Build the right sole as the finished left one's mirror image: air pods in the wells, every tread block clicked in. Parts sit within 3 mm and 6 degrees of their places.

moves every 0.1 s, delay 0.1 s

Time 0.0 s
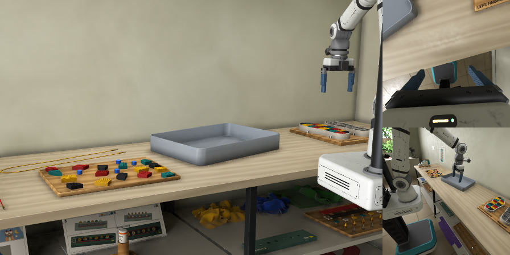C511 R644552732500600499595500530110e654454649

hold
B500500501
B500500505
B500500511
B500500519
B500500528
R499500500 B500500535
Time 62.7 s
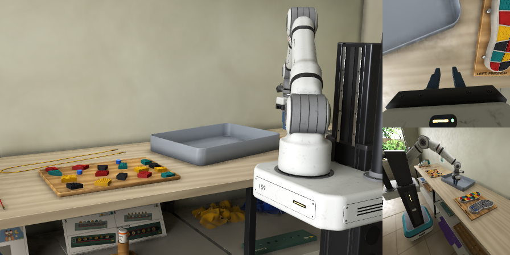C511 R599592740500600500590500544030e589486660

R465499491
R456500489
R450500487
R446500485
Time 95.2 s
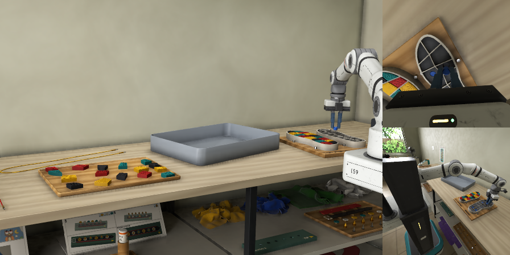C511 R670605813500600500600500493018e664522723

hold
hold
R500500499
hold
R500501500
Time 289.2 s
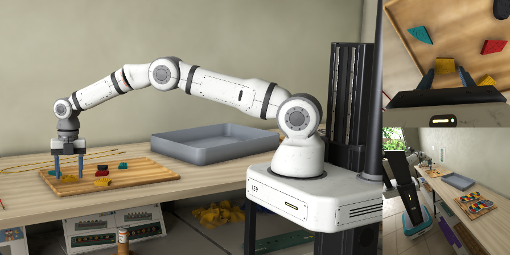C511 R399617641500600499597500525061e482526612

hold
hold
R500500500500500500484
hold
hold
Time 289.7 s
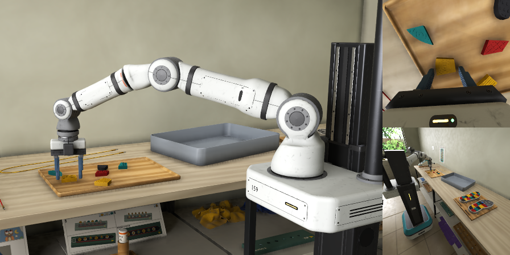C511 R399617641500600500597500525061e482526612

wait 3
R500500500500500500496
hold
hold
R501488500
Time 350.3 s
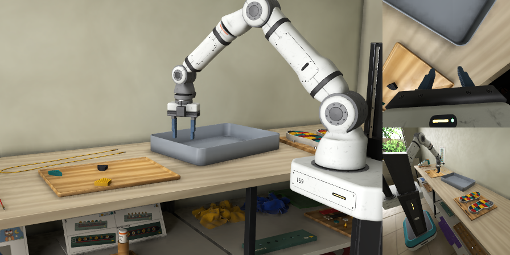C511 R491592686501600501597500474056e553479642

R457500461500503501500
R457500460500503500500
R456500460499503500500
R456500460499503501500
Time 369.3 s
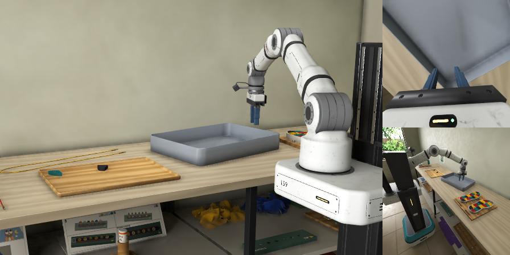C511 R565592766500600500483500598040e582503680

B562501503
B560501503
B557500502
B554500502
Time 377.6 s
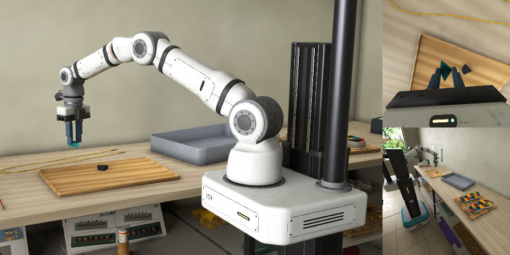C511 R401592672499600500563501578027e471505617

hold
hold
hold
B498500500
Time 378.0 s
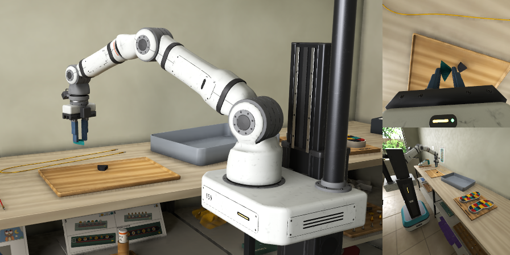C511 R402592673500600500564500577027e471505617

B493500500
B488500500
B483500500
B479500500
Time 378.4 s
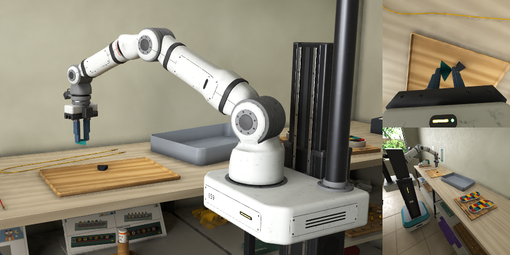C511 R404592674500600500564500577027e474505618

B474500500
R501500500 B469500499
B464500499
B460500499
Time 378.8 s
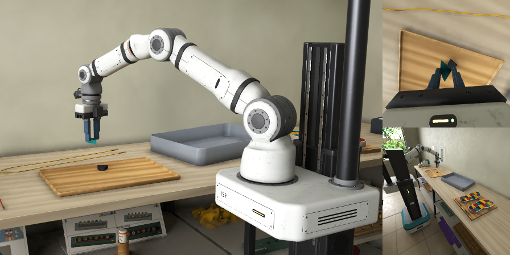C511 R413592679500600500564500577027e483505623

B456500499
B453500499
B449500499
B446500498
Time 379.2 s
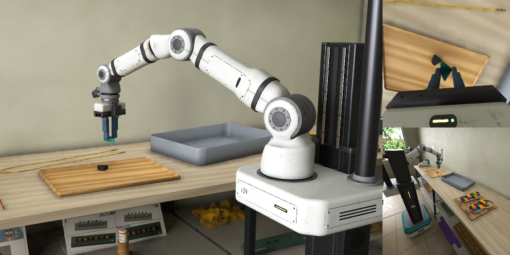C511 R429592688500600500564500577027e498505632

B444500498
B442500498
B439501498
B437501497
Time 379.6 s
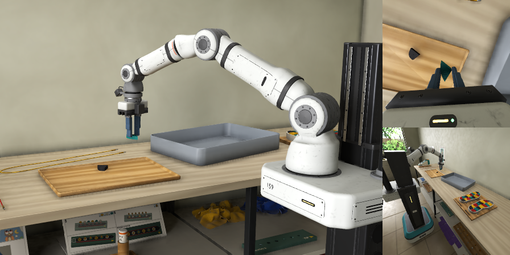C511 R449592699500600500564500577027e518505643

B437501498
B437500498
B436500498
B436501498
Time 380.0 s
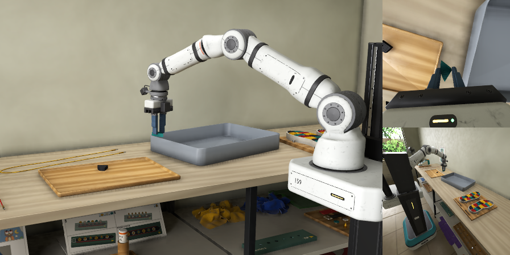C511 R472592712500600500564500577027e541505656

B437501498
B438500499
B439500500
B441500500
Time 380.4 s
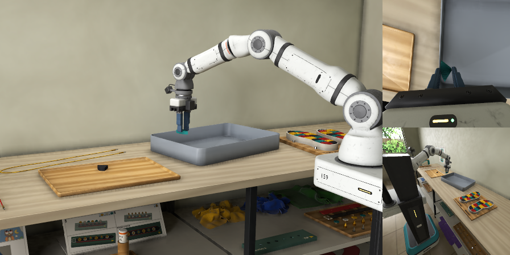C511 R498592727500600500564500577027e569505672

B444500500
B447500499
B449500499
B452500499
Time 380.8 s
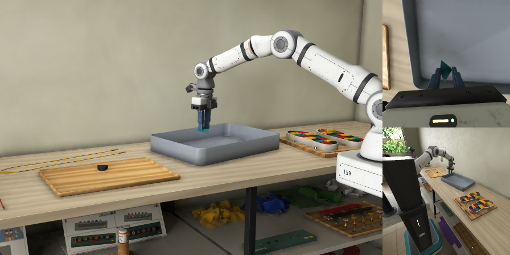C511 R515592736500600500564500577027e584505680

B456500499
B460500499
B464500499
B469501499
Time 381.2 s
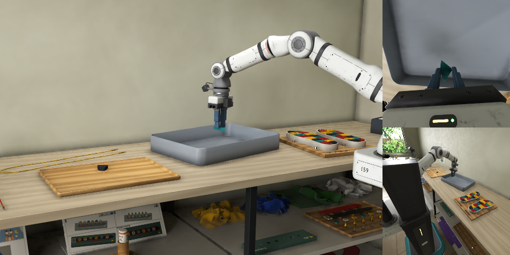C511 R531592745500600500564500577027e600505689

B473501499
B478501499
B483501500
B488501500
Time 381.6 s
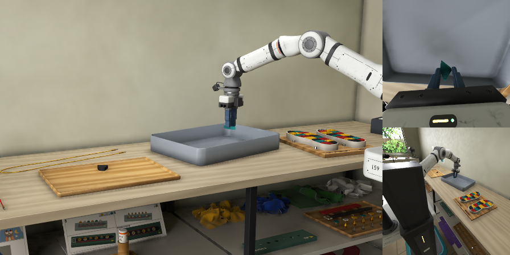C511 R542592751500600500564500576027e610505695

B493501500
hold
hold
hold
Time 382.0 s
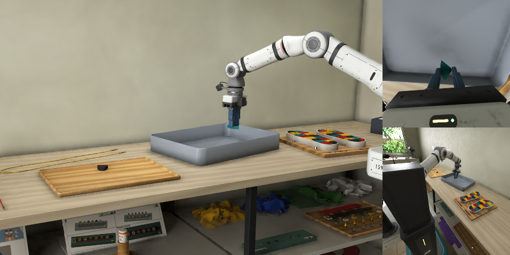C511 R545592753500600500565500576027e613505697

hold
R509500506500501500500 B500500500
R519500512500502500500
R531499521500505500500
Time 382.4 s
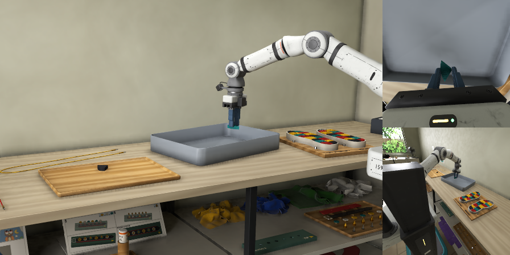C511 R546592754500600500565500576027e614504697

R538499525500508500500
R544500530500512500500
R548500532500514500500
R549499533500516500500
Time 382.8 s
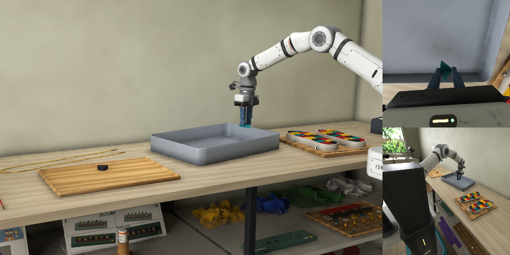C511 R561592763500600500573500569027e622499701

R549499533500516500500
R549500533500516499500
R549500533500516499500
R549500532500516500500
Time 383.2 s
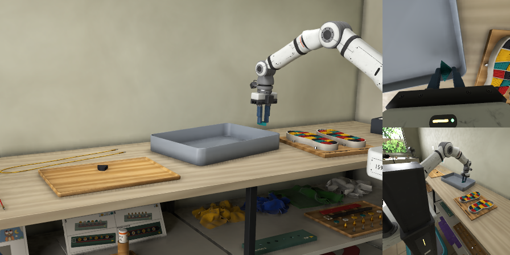C511 R583592778500600500588500548027e634496709

R549500532500516500500
R549500533500516500500
R549500533500516499500
R549500533500516499500
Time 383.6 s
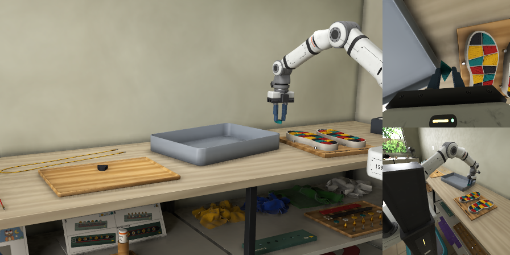C511 R601592790500600500596500529027e642496714

R549500533500516500500
R549500533501517500500
R549500532501517500500
R549500532500516500500
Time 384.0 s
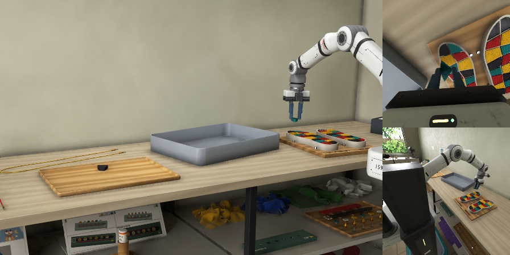C511 R624592805500600500600500503027e654501723

R549502533500516500500
R549506533500516500500
R546510531500516499500
R538516525500515499500
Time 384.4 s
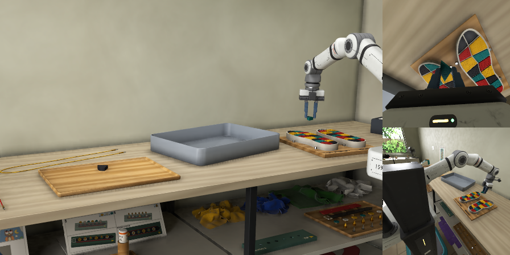C511 R642593816500600500599500483027e662508729

R528520519500515500500
R517520512501512500500
R510518507501509500500
R504513503501506500500
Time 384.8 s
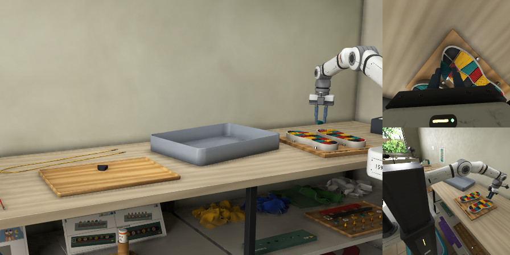C511 R655601824500600499593500463027e668520735

R501508501
R499503499500501500500
R499501499
hold
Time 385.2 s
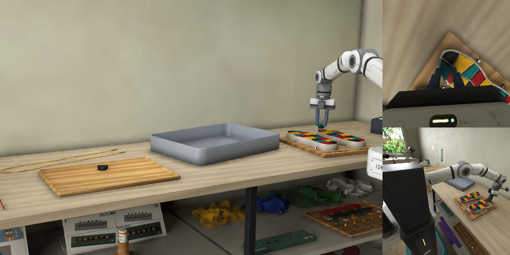C511 R656605825500600500591500458027e668522736

hold
R500502500
R499504500
R499506500500500500505
R499506500
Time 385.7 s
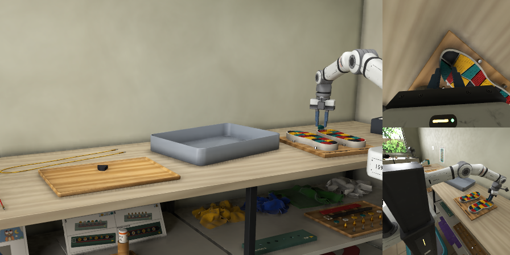C511 R656606825500600500591500458028e668523736

R500506500
R500506500
hold
hold
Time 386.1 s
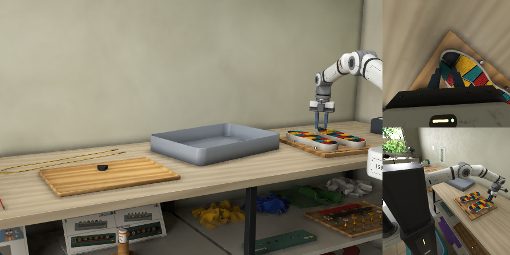C511 R656608825500600500591500458028e668524736

hold
R500500500
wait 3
R499499500500500500510
R499500500500500500507
hold
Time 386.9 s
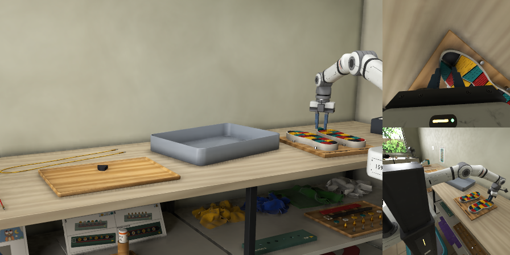C511 R656608825500600500591500458028e668524736

R500500500
hold
R500499499
R500498499
hold
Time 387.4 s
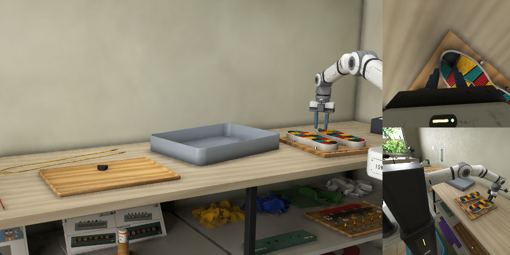C511 R656608825500600500591500458035e668523736

hold
hold
R498500501500500500478
R497500501
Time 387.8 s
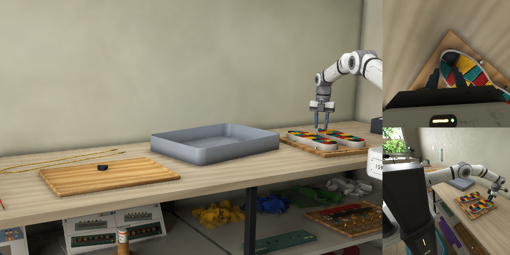C511 R656608825500600500591500458035e668523736

R497503501
R499506500
R500511500
R500514500
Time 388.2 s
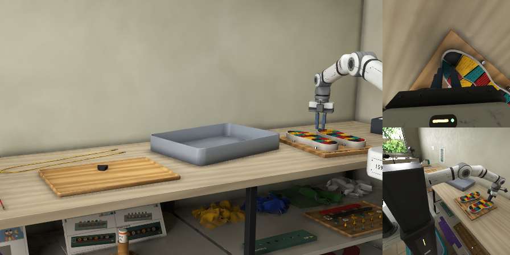C511 R655608825500600500591500458014e668525736

R500515500
R500515500
hold
hold
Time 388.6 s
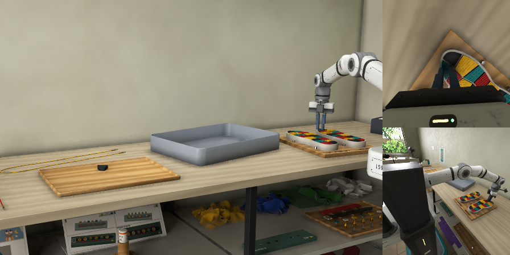C511 R655609825500600500591500458013e668525737

R499505500500500500533
R497493498500499500500
R492477494500495501500
R486462490501491501500
R478463484500486500500
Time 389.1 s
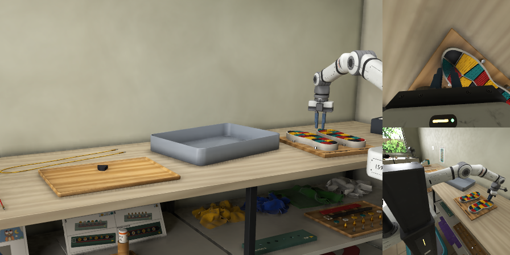C511 R653603824500600500593500462028e666518734

R470473479500483500500
R464483475500482500500
R465489475500483500500
R477496484499489500500
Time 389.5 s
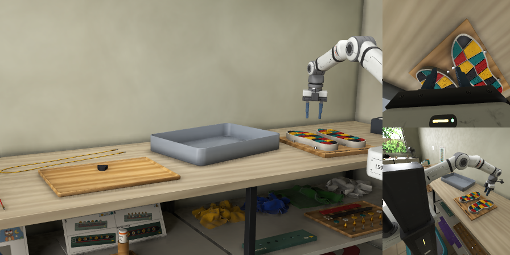C511 R642593816500600500598500481046e662508729

R491500494499495500500
hold
R501500500500500500500
hold
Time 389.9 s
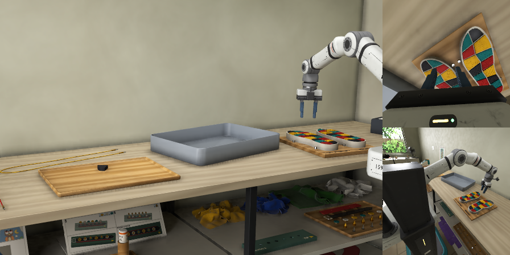C511 R636592812500600500600500492046e659505727

B503500500
B510500500
B517500500
B523500501
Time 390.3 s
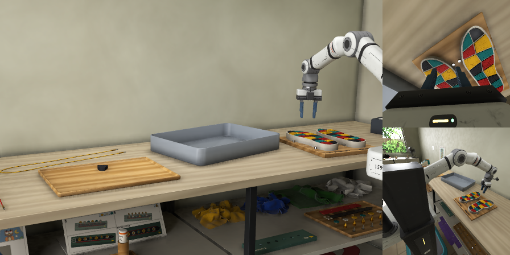C511 R635592812500600500600500492046e658505726

B530500501
B537500501
B543500502
B548500502
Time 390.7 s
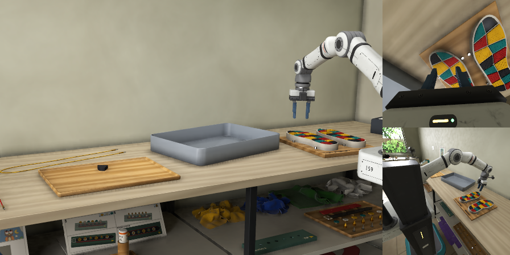C511 R625592806500600500600500492046e647505720

B552500503
B556500503
B560501504
B562501504
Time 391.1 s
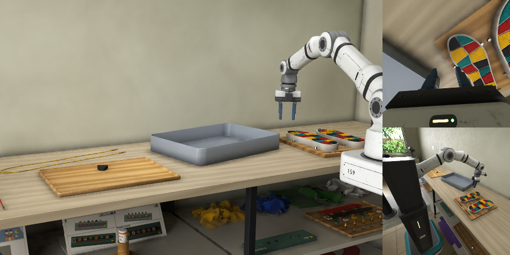C511 R603592794500600500600500492046e623505707

B563500503
B564500503
B564500503
B563500503
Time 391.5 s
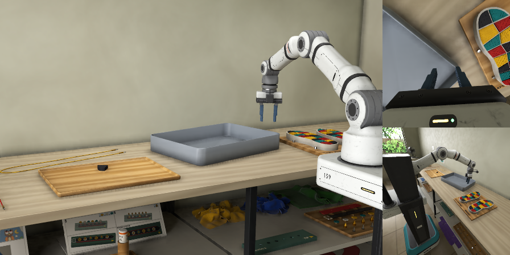C511 R583592783500600500600500492046e606505697

B561500503
R500500500 B558500504
B555501504
B551501504
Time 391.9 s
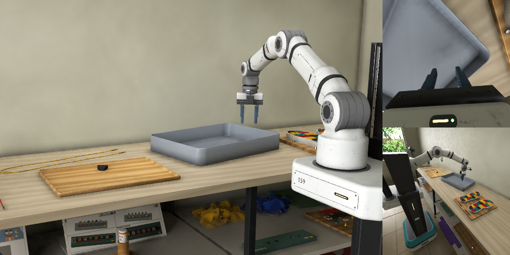C511 R560592770500600500600500492046e584505685

B545500503
B539500502
B533500502
B527500503
